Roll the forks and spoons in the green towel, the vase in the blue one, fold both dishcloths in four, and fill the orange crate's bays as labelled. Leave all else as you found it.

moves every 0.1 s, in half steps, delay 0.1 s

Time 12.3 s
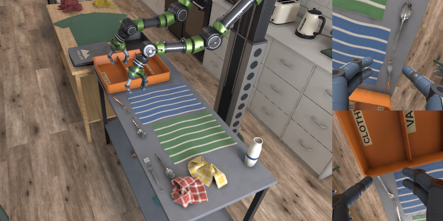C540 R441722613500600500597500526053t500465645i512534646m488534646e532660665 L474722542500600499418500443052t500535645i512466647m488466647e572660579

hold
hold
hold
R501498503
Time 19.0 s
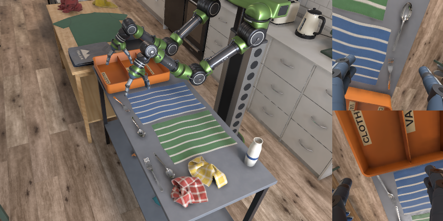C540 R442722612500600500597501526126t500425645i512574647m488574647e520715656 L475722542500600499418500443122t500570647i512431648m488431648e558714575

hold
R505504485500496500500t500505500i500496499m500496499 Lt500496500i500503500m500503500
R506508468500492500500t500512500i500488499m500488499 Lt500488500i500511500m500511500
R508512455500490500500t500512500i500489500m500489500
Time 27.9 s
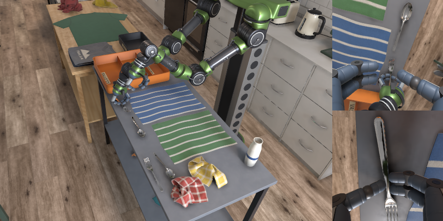C540 R447771569500600500581500559004t500489629i512510631m488510631e523703640 L475722542500600499418500443029t500524629i512477630m488477630e557715575

R505474504
R503472504
R505472504500502500500
R506472505
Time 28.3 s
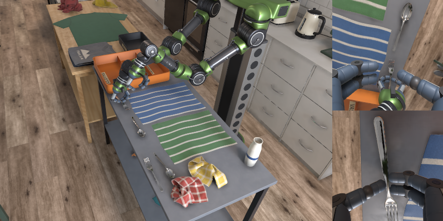C540 R447767570500600500581500559004t500489629i512510631m488510631e524704640 L475721542500600499418500443029t500524629i512477630m488477630e557715575

R511470505500504500500
R513468506500504500500
R514468507500506500500
R514466509500506500500
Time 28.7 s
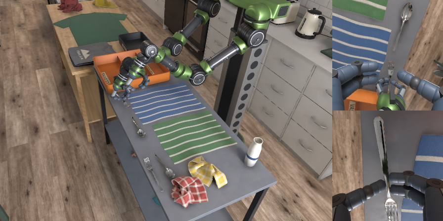C540 R448762570499600500582500557004t500489629i512510631m488510631e525707641 L475722542500600499418500443029t500524629i512477630m488477630e557715575

R514470509
R510478507500504500500
hold
hold
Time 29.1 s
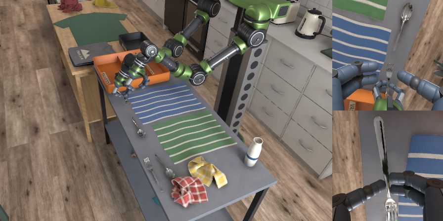C540 R450757571499600500584501555004t500489629i512510631m488510631e527709641 L475722542500600499418500443029t500524629i512477630m488477630e557715575

R504498502
hold
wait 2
R503492504 L501494503
R501480503e495474497 L501480503e498478499
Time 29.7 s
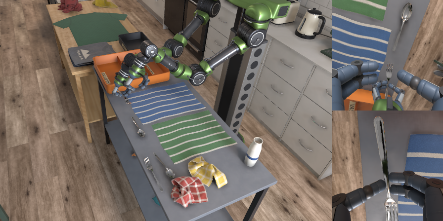C540 R450757571499600500584500554004t500489629i512510631m488510631e527709641 L475722542500600499418500443029t500524629i512477630m488477630e557715575

R501462503e495456497 L501462503e498460499
R501448503e495442497 L504448502e498446499
R503446504e496440498 L504446502e498446499
R504452502e496444498 L504454502e500450500
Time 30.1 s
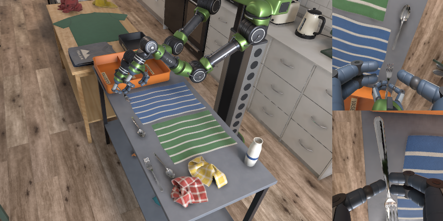C540 R450750571499600500584500554004t500489629i512510631m488510631e527704641 L475715542500600499418500443029t500524629i512477630m488477630e557709575

R504470502e496460498 L502470501
Re496478498
hold
hold
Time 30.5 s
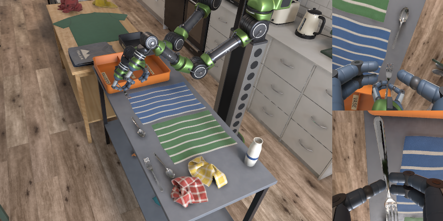C540 R450746571499600500584500554004t500489629i512510631m488510631e527698641 L475710542500600499418500443029t500524629i512477630m488477630e558703575

hold
hold
B500502500
B500511500
B501525500
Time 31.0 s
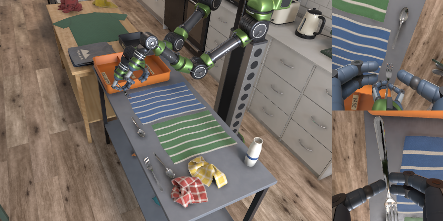C540 R450745571500600500584500554004t500489629i512510631m488510631e527698641 L475710542500600499418500442029t500524629i512477630m488477630e558703574

B502539499
B502548499
B502553499
R503496499 B502552499
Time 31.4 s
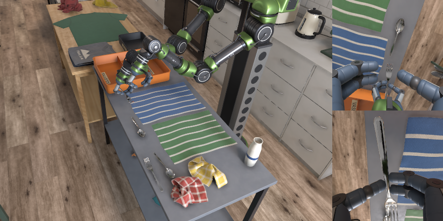C540 R456746558500600500584500554004t500489629i512510631m488510631e533698627 L480710529500600499418500443029t500524629i512477630m488477630e563703560

B502545499
B502533500
B501518500
hold
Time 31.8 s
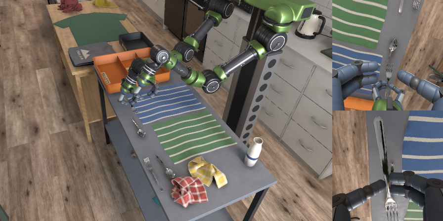C540 R464745538499600501584500554004t500489629i512510631m488510631e540698609 L489710509500600500418500443029t500524629i512477630m488477630e571703542

B500500500
R501496507498500499500
B500502500
B500504500
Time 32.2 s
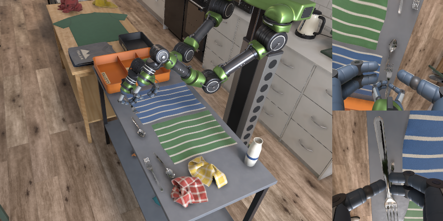C540 R463745539500600500584500554004t500489629i512510631m488510631e541698608 L488710510500600499418500443029t500524629i512477630m488477630e571703541

R506498496 B500506500
B500507500
B500507500
B501507500
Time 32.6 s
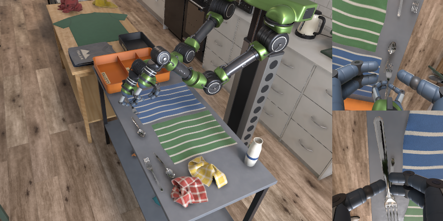C540 R465745536500600500584500554004t500489629i512510631m488510631e542698606 L490710506500600500418500443029t500524629i512477630m488477630e572703539

B501507500
B500508500
B500508500
B500509500
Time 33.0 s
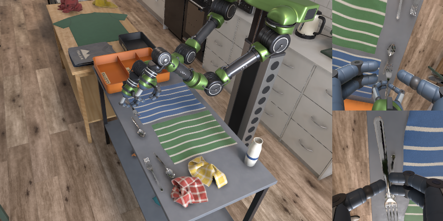C540 R466746533500600500584500554004t500489629i512510631m488510631e543698603 L490710504500600499418500443029t500524629i512477630m488477630e573703536

B501510500
B501510499
B500510499
B500510500
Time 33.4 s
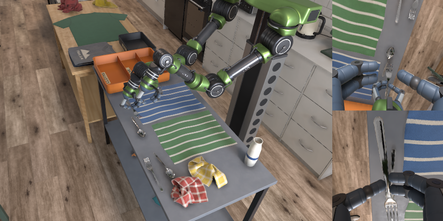C540 R467745529500600500584500554004t500489629i512510631m488510631e544698599 L492710500500600499418500443029t500524629i512477630m488477630e575703532

B500511500
B501511500
B501511500
Rm500497497 B500510500
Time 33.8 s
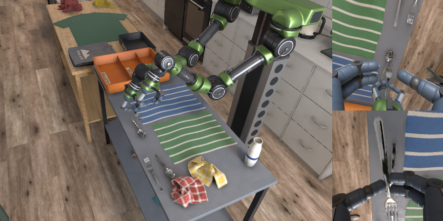C540 R469745525500600500584500554004t500489629i512510631m488510631e546698595 L494710496500600499418500443029t500524629i512477630m488477630e577703528

B500510500
B500510500
B501510500
B501509500
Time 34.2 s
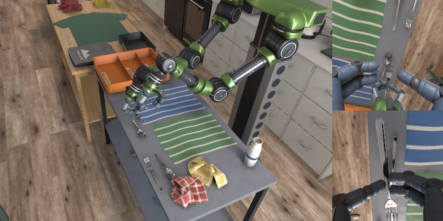C540 R471745521500600500584500554004t500489629i512510631m488510630e548698591 L496710492500600499418500443029t500524629i512477630m488477630e578703524

B500509500
B500508500
B500507499
B501507499
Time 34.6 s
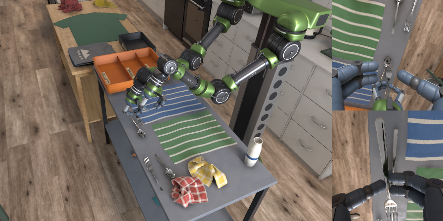C540 R472745517500600500584500554004t500489629i512510631m488510630e550698587 L497710488500600499418500443029t500524629i512477630m488477630e580703520

B501506500
Rt500503498m500498499 B500505501
B500505501
B501504500
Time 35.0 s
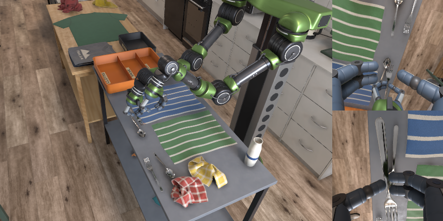C540 R473745515500600500584500554004t500489629i512510631m488510630e550698585 L498710486500600499418500443029t500524629i512477630m488477630e581703518

B501503500
B500499500
B500493500
B500488500
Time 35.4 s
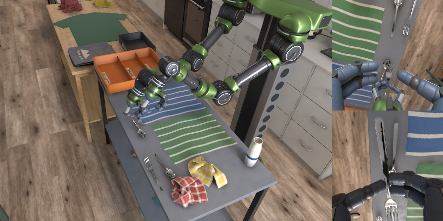C540 R474745514500600500584500554004t500489629i512510631m488510630e551698584 L498710485500600499418500443029t500524629i512477630m488477630e581703517

hold
hold
hold
hold
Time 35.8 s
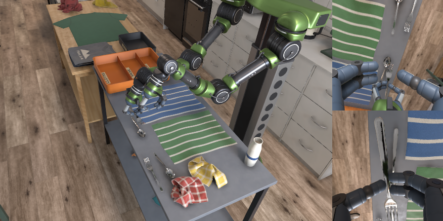C540 R472745518500600499584500554004t500489629i512510631m488510630e550698587 L497710488500600499418500443029t500524629i512477630m488477630e580703520

hold
hold
hold
hold
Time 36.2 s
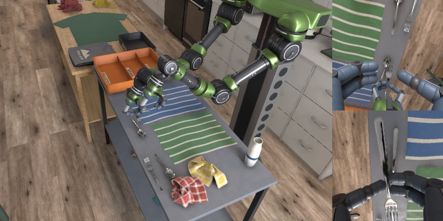C540 R472745517500600500584500554004t500489629i512510631m488510630e550698587 L497710488500600499418500443029t500524629i512477630m488477630e580703520

hold
hold
hold
hold
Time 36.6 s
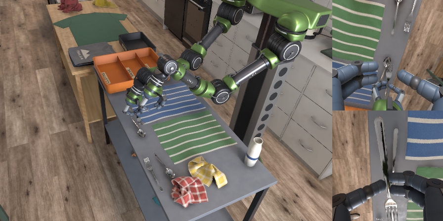C540 R472745517500600500584500554004t500489629i512510631m488510630e550698587 L497710488500600499418500443029t500524629i512477630m488477630e580703520

hold
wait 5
Ri500497498m500498500 B500499500
B500497500
B500495500
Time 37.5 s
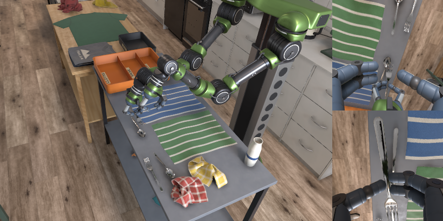C540 R472745517500600500584500554004t500489629i512510630m488510631e550698587 L497710488500600499418500443029t500524629i512477630m488477630e580703520

B500494499
B500500500
E507500
E527500
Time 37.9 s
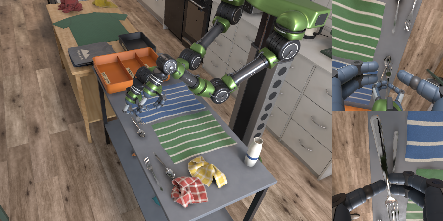C540 R472745519500600499584500554004t500489629i512510630m488510631e549698588 L496710489500600499418500443029t500524629i512477630m488477630e579703521

E556500
E587500
E615500
E637500
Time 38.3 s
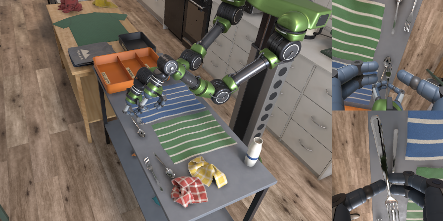C540 R472745517500600500584500554004t500489629i512510630m488510631e549698588 L497710488500600499418500443029t500524629i512477630m488477630e580703520

E652500
E658500
Ri500498500m500497498 E655500
E642500
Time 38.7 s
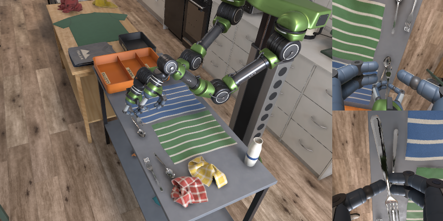C540 R472745517500600500584500554004t500489629i512510630m488510631e549698588 L497710488500600499418500443029t500524629i512477630m488477630e580703520

E621500
E593500
E560500
hold
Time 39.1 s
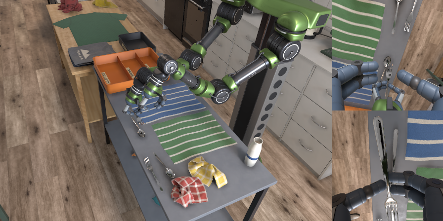C540 R472745518500600500584500554004t500489629i512510631m488510631e549698588 L497710488500600499418500443029t500524629i512477630m488477630e580703520

hold
hold
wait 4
E493500
E473500
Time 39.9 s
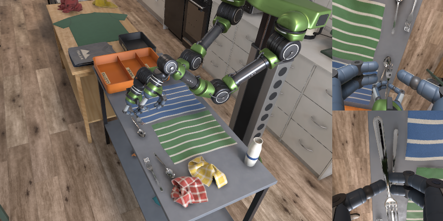C540 R472745518500600500584500554004t500489629i512510631m488510631e549698588 L497710488500600499418500443029t500524629i512477630m488477630e580703520

E444500
E413500
E385500
E363500
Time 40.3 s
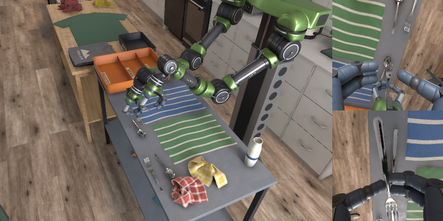C540 R472745518500600500584500554004t500489629i512510631m488510631e549698588 L497710488500600499418500443029t500524629i512477630m488477630e580703520

E348500
E342500
E346500
E358500
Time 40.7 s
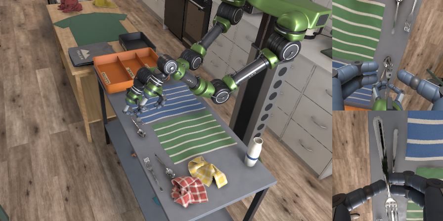C540 R472745518500600500584500554004t500489629i512510631m488510631e549698588 L497710488500600499418500443029t500524629i512477630m488477630e580703520

E379500
E406500
E440500
hold
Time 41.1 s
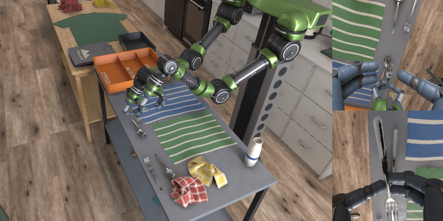C540 R472745518500600500584500554004t500489629i512510631m488510631e549698588 L497710488500600499418500443029t500524629i512477630m488477630e580703520

hold
hold
hold
hold
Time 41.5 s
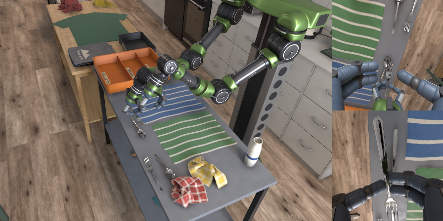C540 R472745518500600500584500554004t500489629i512510631m488510631e549698588 L497710488500600499418500443029t500524629i512477630m488477630e580703520

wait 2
B496500500
B487500500
B481500500
B484500500
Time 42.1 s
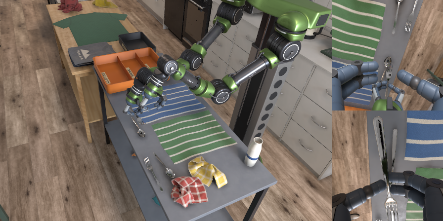C540 R473746518500600500584500554004t500489629i512510631m488510631e551698589 L498711489500600500418500443029t500524629i512477630m488477630e582703521

hold
hold
hold
hold
